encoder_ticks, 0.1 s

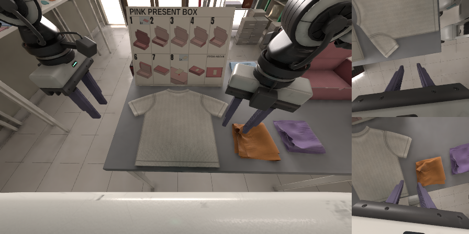R joints 115 49 -100 128 -71 87 -78, 333 -173 908, 0 0 -100, -41 -91 0, 46. L joints 118 56 -107 117 -74 89 -34, 395 244 908, 0 0 -100, -100 4 0, 46. Torso joints 260. Base. Head 0 55. Camera 142 0 1218, 57 0 -82, 0 -100 0
3356,2603,913,3507,1235,3043,1155,46,3387,2688,829,3375,1209,3058,1659,46,260,0,0,2048,2048,2674

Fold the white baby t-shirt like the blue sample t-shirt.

3348,2605,913,3490,1228,3047,1121,46,3381,2669,839,3392,1213,3051,1650,46,260,0,0,2048,2048,2674
